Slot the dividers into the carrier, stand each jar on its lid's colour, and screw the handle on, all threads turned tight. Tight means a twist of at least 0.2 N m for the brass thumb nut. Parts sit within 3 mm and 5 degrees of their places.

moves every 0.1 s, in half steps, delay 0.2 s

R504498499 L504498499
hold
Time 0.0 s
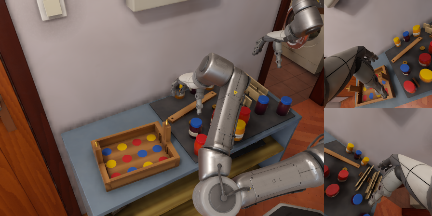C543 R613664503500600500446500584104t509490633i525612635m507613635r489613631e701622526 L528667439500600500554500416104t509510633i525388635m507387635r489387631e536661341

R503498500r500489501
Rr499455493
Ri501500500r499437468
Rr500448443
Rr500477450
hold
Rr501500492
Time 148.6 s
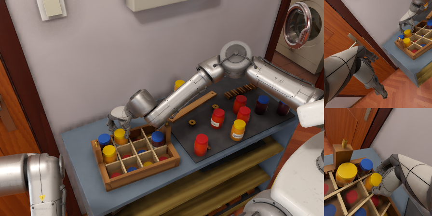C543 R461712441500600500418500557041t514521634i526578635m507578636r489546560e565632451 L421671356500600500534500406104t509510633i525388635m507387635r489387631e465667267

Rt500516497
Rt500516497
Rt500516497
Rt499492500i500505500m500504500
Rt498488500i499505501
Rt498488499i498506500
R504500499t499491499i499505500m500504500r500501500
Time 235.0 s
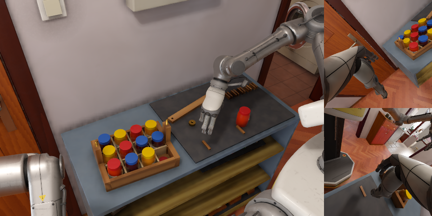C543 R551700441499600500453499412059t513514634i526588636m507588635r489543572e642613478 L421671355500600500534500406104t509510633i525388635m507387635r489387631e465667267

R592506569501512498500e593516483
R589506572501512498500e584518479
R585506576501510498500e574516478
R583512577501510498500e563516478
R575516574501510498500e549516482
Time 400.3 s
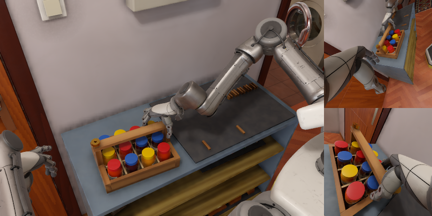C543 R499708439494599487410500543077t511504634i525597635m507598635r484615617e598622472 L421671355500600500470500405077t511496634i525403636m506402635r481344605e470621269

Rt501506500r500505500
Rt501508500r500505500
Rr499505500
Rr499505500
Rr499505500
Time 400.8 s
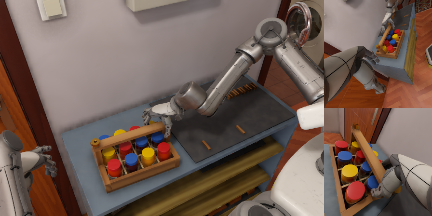C543 R499708439494599487410500543054t513515634i525586635m507586636r484625618e598622472 L421671355500600500470500405077t511496634i525403636m506402635r481344605e470621269

Rr500505500
Rr500505499
Rr500505499
Rr500505499
Rr500505499
R504500501r500505498
R505502498500498500500r499505498
R505506498r499505498
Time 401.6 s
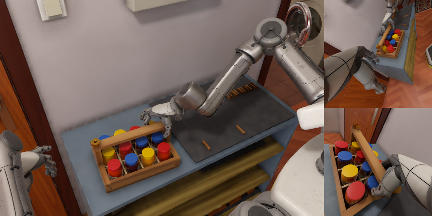C543 R499708439494599487410500543052t513517634i525586635m507586636r483639617e598622472 L421671355500600500470500405077t511496634i525403636m506402635r481344605e470621269

R503512497r499505498
R501514496t500503500r500505497
R501514496t501503499r500505497
R503510499t501504499r500505497
Rt501504499r500504497
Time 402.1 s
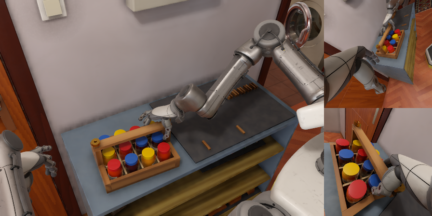C543 R499711438494599487410500543049t514521634i525586635m507586636r482647613e598624473 L421671355500600500470500405077t511496634i525403636m506402635r481344605e470621269

Rr499504497
Rr499504496
Rt500502500r499504497
Rt500502501i500492500m500492500r500503498
Rr500501499
Rt501504501i500492500m500493500
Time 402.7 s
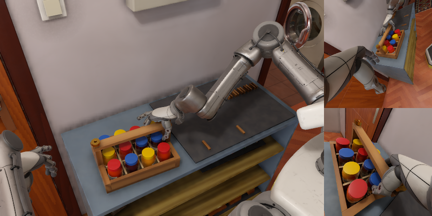C543 R499712438494599487410500543046t514524633i525586635m507586636r481654607e597625473 L421671355500600500470500405077t511496634i525403636m506402635r481344605e470621269

Rt501506500i500491499m500491499r500502497
Ri500489499m499489498
Ri499488498m499488497
Ri499488498m499488496r500505494
Ri499490497
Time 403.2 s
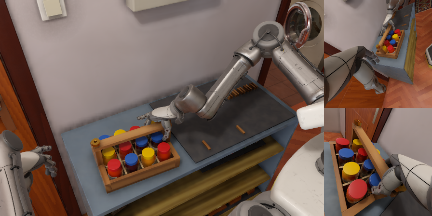C543 R499712438494599487410500543041t514521635i525578636m507578636r481655607e597625473 L421671355500600500470500405077t511496634i525403636m506402635r481344605e470621269

Ri499493498m500493496r500503496
hold
hold
hold
R504498499
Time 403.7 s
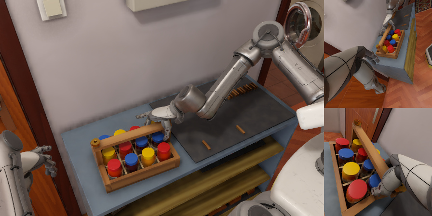C543 R499712438494599487410500543041t513517635i525574635m506575634r481659602e597625473 L421671355500600500470500405077t511496634i525403636m506402635r481344605e470621269

R505496498
R503494499
R502494501
R501496503
R501498503
R501502503
R502504501i501506501m501506503
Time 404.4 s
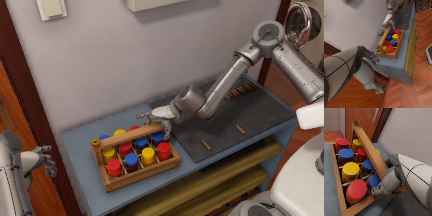C543 R499712438494599487410500543041t513517635i524574635m506575634r481658603e597625473 L421671355500600500470500405077t511496634i525403636m506402635r481344605e470621269

R502506501i501510502m502507504
Ri501511502m502507503
Ri500505500
Ri499497499m500497499
Ri499493499
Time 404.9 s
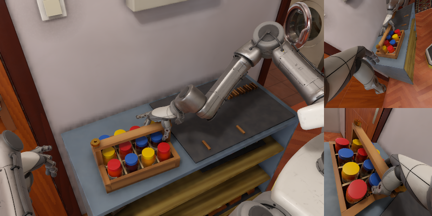C543 R499712438494599488410499543044t514523635i526584637m508582637r481658603e597626473 L421670355500600500470500405077t511496634i525403636m506402635r481344605e470621269

Rt499491499i500501499m500501500
Rt498488499i500505500
Ri500508499m501503501
Rt499493499i500503500m500501501
Ri500499500
Rm500499499
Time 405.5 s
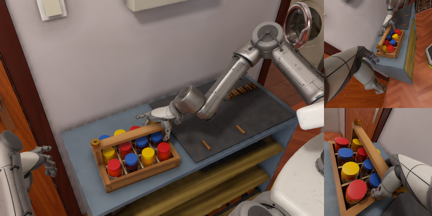C543 R498713438494599488410500543056t512513634i525587635m508584637r481659603e597626473 L421671355500600500470500405077t511496634i525403636m506402635r481344605e470621269

Rm500499499
Ri500499500
Rt500501500
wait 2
Rt500501500
R504496501
R504488501t500501500
R504480501
R504476501
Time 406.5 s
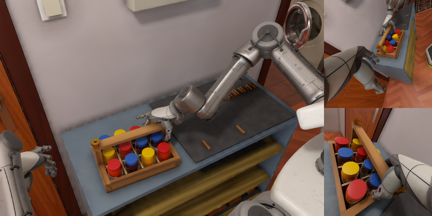C543 R498713439494599488410500543057t512511633i525586635m508583637r481659603e597626473 L421671355500600500470500405077t511496634i525403636m506402635r481344605e470621269

R504476501e499476491
R494480498t500501500
R484484492
R467490484
R454494479m499501500
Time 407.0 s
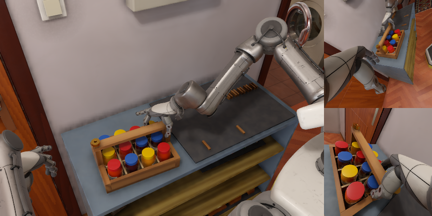C543 R498708439494599487410500543057t512511633i525586635m508583637r481659603e598621472 L421670355500600500470500405077t511496634i525403636m506402635r481344605e470621269

R451498476m499502499
R455500477
R469502485
R484502492e478502486
R495502496e486500491
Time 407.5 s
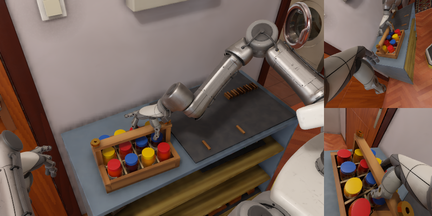C543 R486707434494599487410500543057t512512633i525586635m507585636r481659603e587621466 L421671355500600500470500405077t511496634i525403636m506402635r481344605e470621269

Rm499500499e491502495
hold
hold
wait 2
R504496501
hold
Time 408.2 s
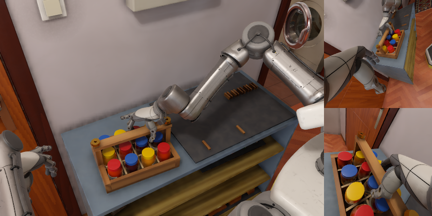C543 R484707432494599487410500543057t512512633i525586635m506585635r481659603e584621464 L421671355500600500470500405077t511496634i525403636m506402635r481344605e470621269

hold
hold
R502506501
R501512503
R501514503
R502514501
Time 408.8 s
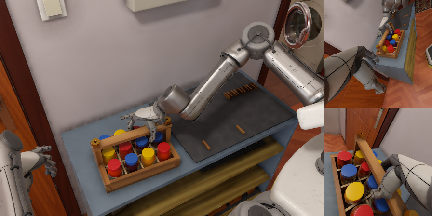C543 R484708433494599487410500543057t512512633i525586635m506585635r481659603e585622464 L421671355500600500470500405077t511496634i525403636m506402635r481344605e470621269

R503514499
R503512499m501501501
R503508499m501502501
Rm501502501
Rm500501500
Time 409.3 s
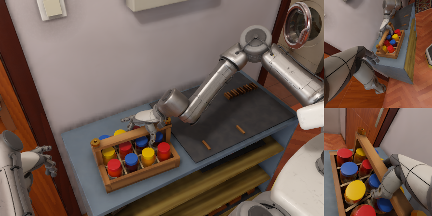C543 R483712433494599487410500543058t512512633i525586635m507586636r481659603e584625465 L421671355500600500470500405077t511496634i525403636m506402635r481344605e470621269

Rm499499500
Rt500499500i500493500m499493499
Rt502512501i500492500m500491499
Rt502516501
Rt502514501i500497500
hold
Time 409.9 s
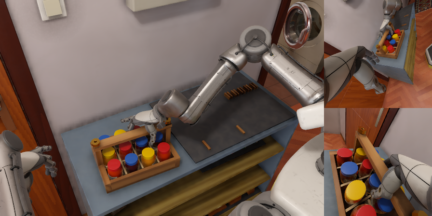C543 R483712433494599488410500543055t512511633i525582636m506583635r481659603e583625465 L421671355500600500470500405077t511496634i525403636m506402635r481344605e470621269

Ri500497500m499497500
Ri499496499m499496500
Ri499496499m499495500
Ri499496499m500495500
hold
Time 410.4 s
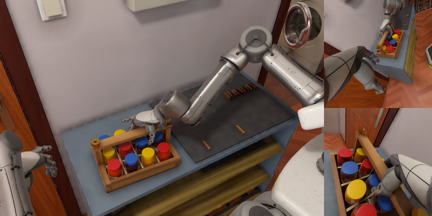C543 R484712432493599488410499543042t513519634i525577635m506578636r481659603e584626465 L421670355500600500470500405077t511496634i525403636m506402635r481344605e470621269

Rm501496499
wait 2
R499500504
R499498504
R499496504
R499494502
R500494500
R501496498
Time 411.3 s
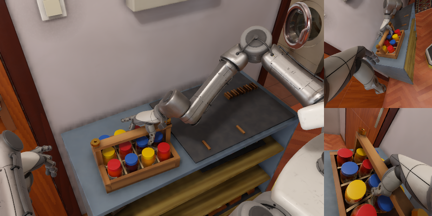C543 R484712432493599488410498543042t513518635i524576635m507577636r481659603e584626465 L421671355500600500470500405077t511496634i525403636m506402635r481344605e470621269

R501498498
R501502498
R502504501
R502504501
hold
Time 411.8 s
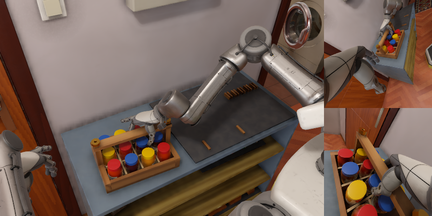C543 R484712432493599488410499543042t513519635i524577635m507577636r481659603e584626465 L421671355500600500470500405077t511496634i525403636m506402635r481344605e470621269

R502504501
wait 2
Rt499496499i500512500m500511500
Ri499511500
Ri498511499m500510499
Ri500503500m500503500
Rt500498499i501498500m500499500
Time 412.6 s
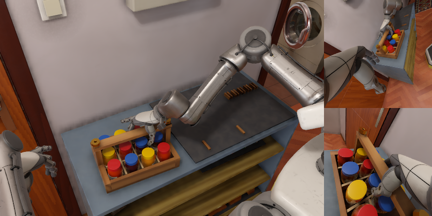C543 R483712432494599488410500543053t513516634i524585635m507585636r481659603e583626465 L421671355500600500470500405077t511496634i525403636m506402635r481344605e470621269

Rm500497500
Rt500498499i500497500m500497500
hold
Rt500499500i500499500
Rt500499500
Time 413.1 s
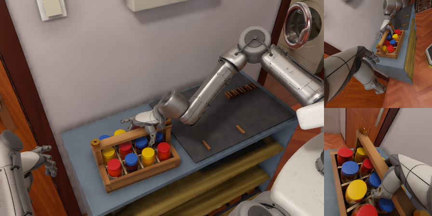C543 R483712432494599487410500543057t512512633i524585635m507585636r481659603e583626465 L421671355500600500470500405077t511496634i525403636m506402635r481344605e470621269

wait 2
R504490501m500501500
R504480501
R504474501i501500500
R504476501
R496480499
R484484492
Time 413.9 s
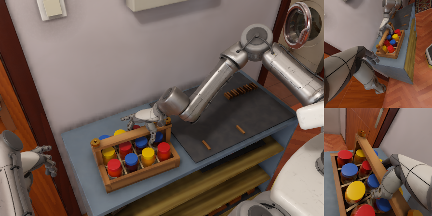C543 R484709432494599487410500543057t512512633i524585635m507586636r481659603e584624465 L421671355500600500470500405077t511496634i525403636m506402635r481344605e470621269

R468490484i500501500e465496473
R454494479e453500464
R451498476e452504461
R455500477e457510465
R469502485e468514476
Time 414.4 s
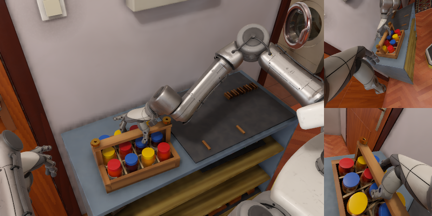C543 R475706429494599487410500543058t512512633i525586635m507586636r481659603e579621460 L421671355500600500470500405077t511496634i525403636m506402635r481344605e470621269

R484502492
R495502496
hold
hold
hold
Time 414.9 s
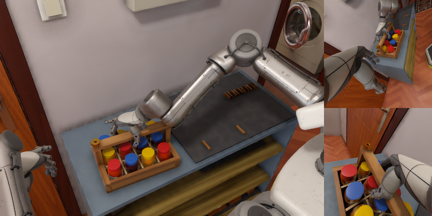C543 R469707426494599487410500543058t512512633i525586635m507586636r481659603e572623455 L421671355500600500470500405077t511496634i525403636m506402635r481344605e470621269

R501504503
R499512504
R499514502
R503514499
R503514497t500502500
R503512499
